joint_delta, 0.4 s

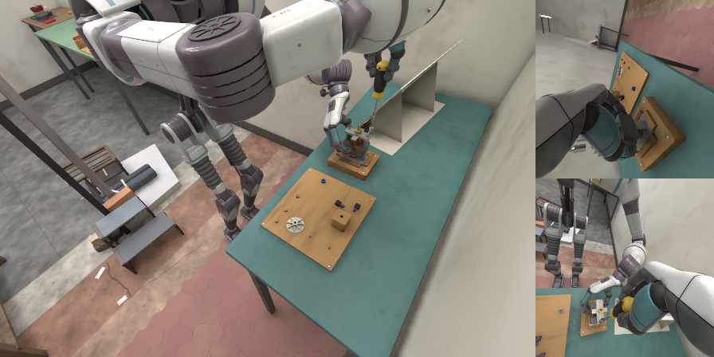R joints 114 9 -86 82 122 -86 -73, 604 186 1167, 11 -8 -99, -82 55 -13, 24, tips 19 37 152, 34 81 154, 8 81 154. L joints 15 46 -14 131 55 -53 -69, 546 187 890, 67 0 -74, 0 100 1, 52, tips 23 -22 153, 30 -94 155, 6 -94 155. Torso joints 507. Base. Camera 802 -479 1524, -48 45 -76, 78 62 -12

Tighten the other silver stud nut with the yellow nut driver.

R500500500500500500500485t503531489i497482494m499482492 L501499498498499501499504t500503500i500498500m500498500 B500500500
